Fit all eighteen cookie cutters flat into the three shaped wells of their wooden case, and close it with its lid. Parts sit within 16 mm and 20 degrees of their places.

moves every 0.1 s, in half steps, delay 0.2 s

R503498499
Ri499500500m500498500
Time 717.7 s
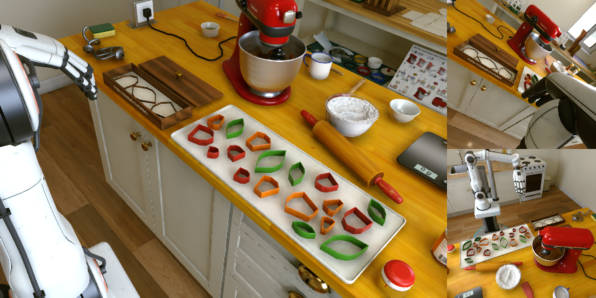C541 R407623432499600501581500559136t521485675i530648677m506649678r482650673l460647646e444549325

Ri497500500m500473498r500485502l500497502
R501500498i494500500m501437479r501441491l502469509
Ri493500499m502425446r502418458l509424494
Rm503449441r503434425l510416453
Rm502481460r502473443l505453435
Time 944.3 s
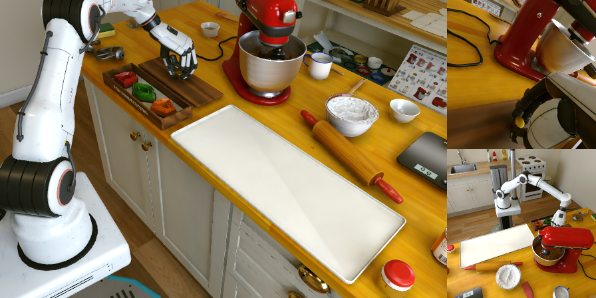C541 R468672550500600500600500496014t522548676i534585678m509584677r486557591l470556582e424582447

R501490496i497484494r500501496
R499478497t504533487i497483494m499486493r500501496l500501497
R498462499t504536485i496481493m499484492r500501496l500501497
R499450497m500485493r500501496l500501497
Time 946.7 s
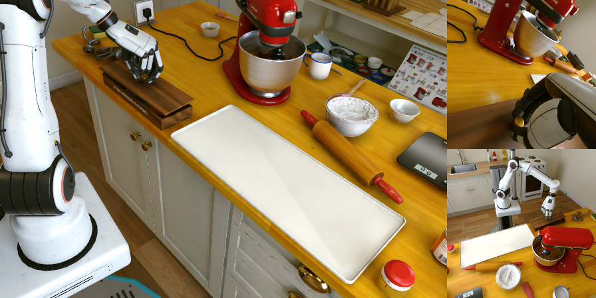C541 R443659520501600501600499497013t521550676i535585678m509583677r485561580l469560572e414559419

R496498499498506499500
R498496499501506498500
R499498497501504498500
R499500497
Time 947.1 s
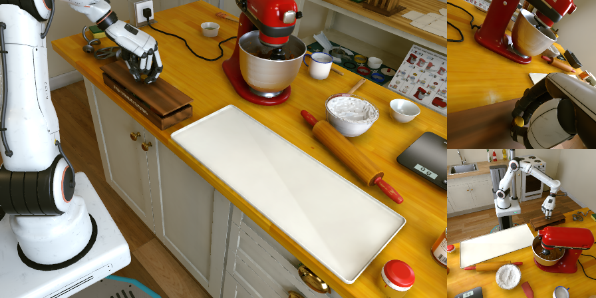C541 R443659520502600499600498493013t521550676i535585678m509583677r485561580l469560572e414560421

R501504498
R501508498
R500512496t505534486m499486494
R499514497
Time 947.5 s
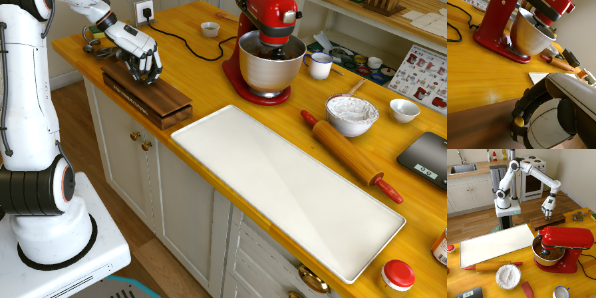C541 R443660520502600500600498492013t521550676i535585678m509583677r485561580l469560572e413560421

R501512498
R501512498
hold
R501506498
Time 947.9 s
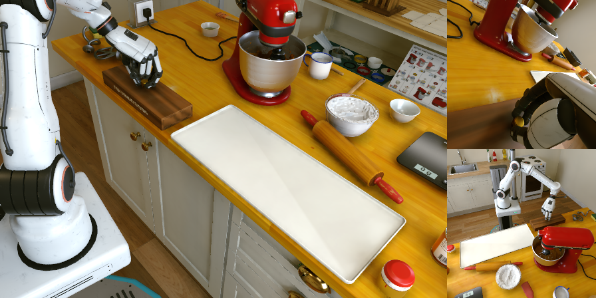C541 R442663520502600500600498492013t521550676i535585678m508583677r485561580l469560572e413561423

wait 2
R501510498t503518494i497489496m500493497
Rt501500500i500499500m500499500
Rt500499500i500501500m500501500
R499504497t500499500i500502500m500502500
R499490497t500499500i500502500m500502500
R501472498t500498500i500502500m500502500
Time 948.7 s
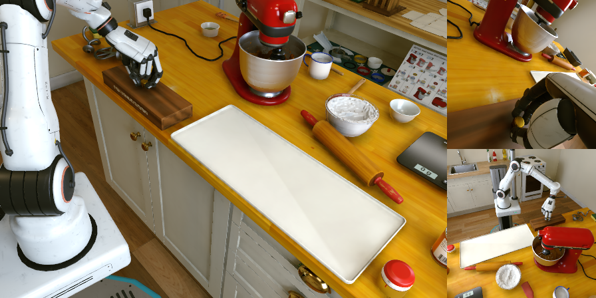C541 R443664520502600500600498492016t521547677i536586678m508584677r485561580l469560572e413561423

R501454498t500492500i499507499m500509500r500497504l501498504
R501444498t500487500i499512500m501515501r501496505l500498504
R501442498t500484500i499515500m501517501r500498508l501497508
R501440498t500483500i499516500m501516500r500499505l501499505
